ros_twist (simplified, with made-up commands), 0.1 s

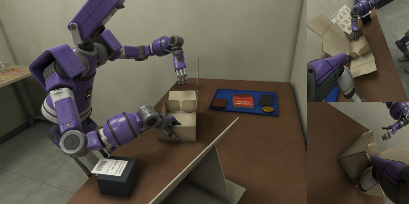R 534 -100 21, 53 6 -84, -11 99 0, 4, tips 16 40 122, 20 59 124, 4 60 124, -12 60 120. L 451 334 141, -5 14 -99, -38 91 15, 96, tips 15 36 107, 21 -130 107, 4 -130 108, -12 -131 104. Base. Camera 750 -905 611, -33 84 -43, 94 31 -11

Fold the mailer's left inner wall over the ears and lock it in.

right_twist: {linear: {x: 0.000, y: 0.000, z: 0.000}, angular: {x: 0.00, y: 0.00, z: 0.00}}
right_gripper: {position: 0.000}
right_thumb: {thumb_x: 0.000, thumb_y: 0.000, thumb_z: 0.000}
right_index: {index_x: 0.000, index_y: 0.000, index_z: 0.000}
right_middle: {middle_x: 0.000, middle_y: 0.000, middle_z: 0.000}
right_ring: {ring_x: 0.000, ring_y: 0.000, ring_z: 0.000}
left_twist: {linear: {x: -0.055, y: 0.187, z: -0.095}, angular: {x: 0.05, y: 0.03, z: 0.11}}
left_gripper: {position: 0.096}
left_thumb: {thumb_x: 0.000, thumb_y: 0.000, thumb_z: 0.000}
left_index: {index_x: 0.000, index_y: 0.000, index_z: 0.000}
left_middle: {middle_x: 0.000, middle_y: 0.000, middle_z: 0.000}
left_ring: {ring_x: 0.000, ring_y: 0.000, ring_z: 0.000}
cmd_vel: {linear: {x: 0.000, y: 0.000}, angular: {z: 0.00}}
